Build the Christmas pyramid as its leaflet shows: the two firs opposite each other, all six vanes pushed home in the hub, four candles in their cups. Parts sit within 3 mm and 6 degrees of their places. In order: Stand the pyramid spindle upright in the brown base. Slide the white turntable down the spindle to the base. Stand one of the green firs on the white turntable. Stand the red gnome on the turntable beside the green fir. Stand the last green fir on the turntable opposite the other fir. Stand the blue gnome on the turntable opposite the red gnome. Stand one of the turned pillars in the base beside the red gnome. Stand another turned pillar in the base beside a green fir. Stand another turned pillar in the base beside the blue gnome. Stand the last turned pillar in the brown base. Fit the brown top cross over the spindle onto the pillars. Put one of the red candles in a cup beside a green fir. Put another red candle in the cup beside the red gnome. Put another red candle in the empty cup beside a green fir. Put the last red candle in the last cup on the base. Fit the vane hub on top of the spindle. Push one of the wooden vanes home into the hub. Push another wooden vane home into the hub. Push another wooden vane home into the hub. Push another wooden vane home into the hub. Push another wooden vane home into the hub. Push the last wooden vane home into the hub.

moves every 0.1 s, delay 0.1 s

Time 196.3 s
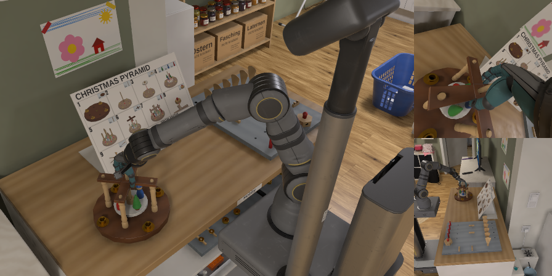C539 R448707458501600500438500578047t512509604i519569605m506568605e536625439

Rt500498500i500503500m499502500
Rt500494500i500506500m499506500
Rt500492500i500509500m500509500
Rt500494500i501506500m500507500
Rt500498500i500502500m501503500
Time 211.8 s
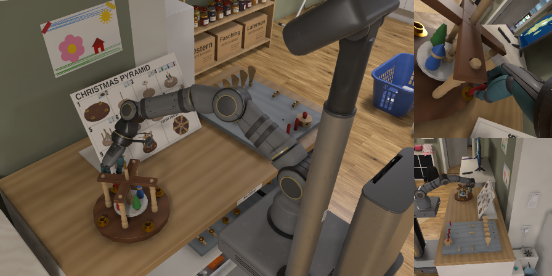C539 R434725477499600500432499427005t513529605i520549605m505546605e521654475

Rt500498500i500502500m500502500
Rt500497500i500503500m500503500
Rt500494500i500506500m500508500
Rt500494500i500507500m500510500
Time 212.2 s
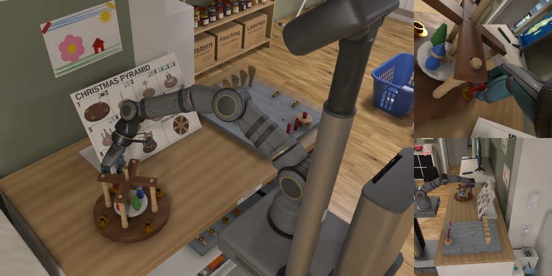C539 R434725477499600500432499427010t513527605i520551606m505548606e521654475

Ri500505500
hold
hold
hold
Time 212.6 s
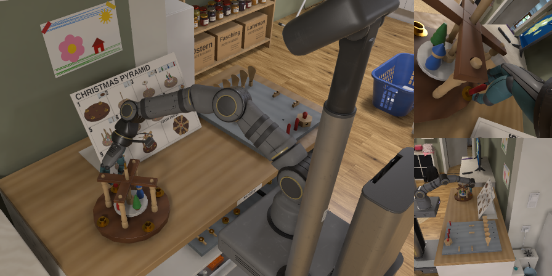C539 R434725477499600500432499427024t512522605i520558606m505558606e521654475

R500497500
R501488500
R501475500
R503457502500501500500
R507445505499502499500
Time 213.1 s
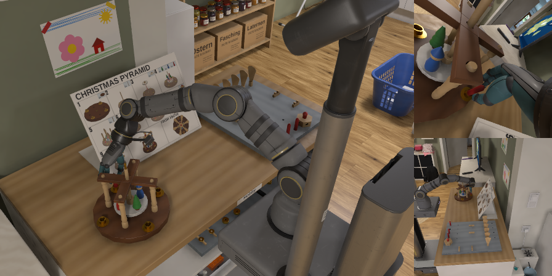C539 R434722477499600500432499427024t512521605i520558606m505558606e521653474

R519440513499503499500
R532445522499505498500
R546459532499506497500
R556474538499508497500
